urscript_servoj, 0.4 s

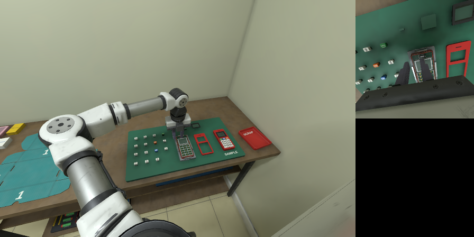R joints -27 100 92 109 82 85 110, 666 -215 56, 0 0 -100, -18 -98 0, 27. Torso joints 568. Base. Camera 247 -34 568, 69 -30 -66, -40 -92 0
servoj([-0.4796, 1.7376, 1.6106, 1.8937, 1.4296, 1.4827, 1.9130])
rq_move(191)
set_torso([0.568])
set_base([0.000, 0.000, 0.0000])

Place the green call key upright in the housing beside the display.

servoj([-0.5507, 1.7199, 1.6245, 1.7538, 1.4335, 1.4980, 2.1238])
rq_move(201)
